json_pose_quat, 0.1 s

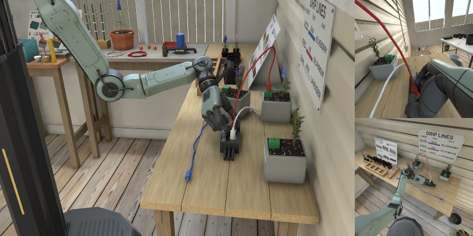R 651 -175 861, 55 -41 -73, -57 -82 2, 15, tips 22 32 129, 23 81 130, 8 52 89, -14 48 79. Base. Camera 384 -1158 1385, 7 90 -43, 99 -10 -5
{"arm": {"position": [0.651, -0.175, 0.861], "rotation": [0.120, 0.887, -0.276, 0.350], "gripper": 0.015, "thumb": [0.022, 0.032, 0.129], "index": [0.023, 0.081, 0.130], "middle": [0.008, 0.052, 0.089], "ring": [-0.014, 0.048, 0.079]}, "base": [0.000, 0.000, 0.000]}

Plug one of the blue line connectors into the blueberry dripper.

{"arm": {"position": [0.650, -0.174, 0.862], "rotation": [0.123, 0.889, -0.270, 0.349], "index": [0.023, 0.080, 0.130]}}
